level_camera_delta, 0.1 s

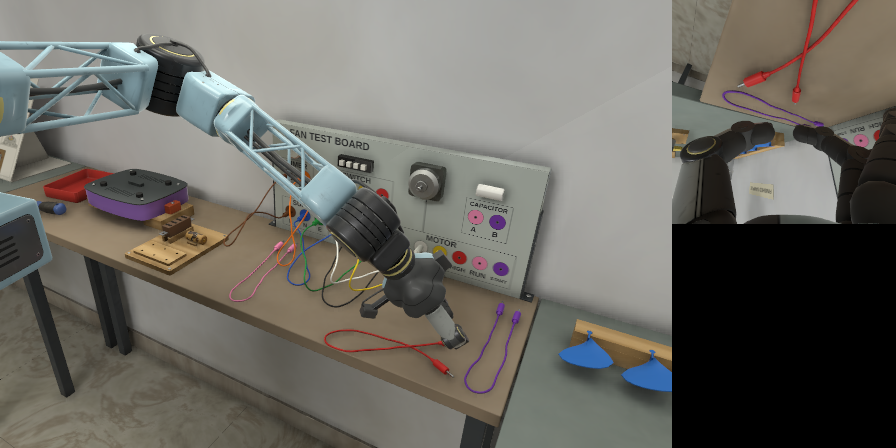R 216 532 670, 61 77 16, -15 -9 99, 22, tips 0 -24 158, 30 125 157, 0 21 160, -30 124 157. Camera 601, 1 45 89, 100 -2 0

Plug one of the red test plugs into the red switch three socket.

R499496531505493495501t500500500i500501499m500501500
